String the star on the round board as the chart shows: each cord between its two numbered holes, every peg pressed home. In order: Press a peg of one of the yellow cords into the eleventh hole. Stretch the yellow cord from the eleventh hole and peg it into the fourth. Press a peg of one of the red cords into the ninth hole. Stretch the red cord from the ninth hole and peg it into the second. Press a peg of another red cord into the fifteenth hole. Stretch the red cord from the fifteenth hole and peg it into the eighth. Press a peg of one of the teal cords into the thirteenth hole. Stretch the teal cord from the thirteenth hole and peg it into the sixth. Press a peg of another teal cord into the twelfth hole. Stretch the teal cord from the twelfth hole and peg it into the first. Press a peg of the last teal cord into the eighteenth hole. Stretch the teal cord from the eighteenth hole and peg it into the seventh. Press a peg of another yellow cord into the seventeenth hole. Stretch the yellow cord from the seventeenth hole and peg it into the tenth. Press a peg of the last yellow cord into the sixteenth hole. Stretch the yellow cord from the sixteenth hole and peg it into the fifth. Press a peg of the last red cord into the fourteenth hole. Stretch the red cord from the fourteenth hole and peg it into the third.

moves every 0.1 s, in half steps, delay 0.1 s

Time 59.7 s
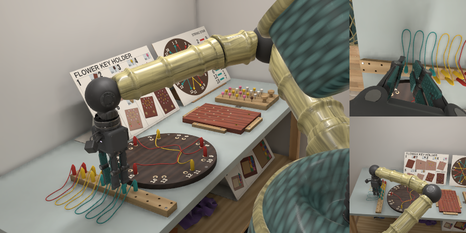C523 R451638473500600500429500571023e561564518

R500534500e497518508
R501520498
R500512500
hold
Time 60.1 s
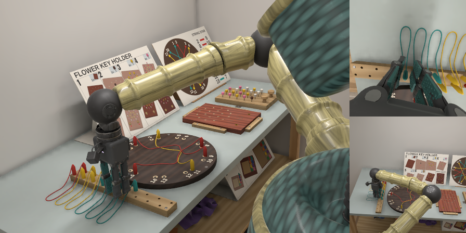C523 R451645473500600500429500571023e560568519

hold
R499498497501502503477
hold
R500500500500500500500
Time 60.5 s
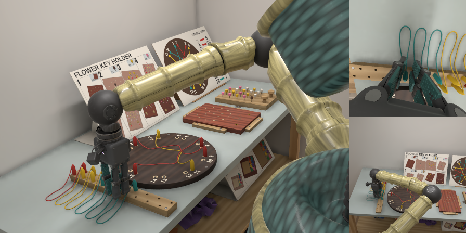C523 R451645473499600500430500571011e561568520

hold
hold
hold
R500484500
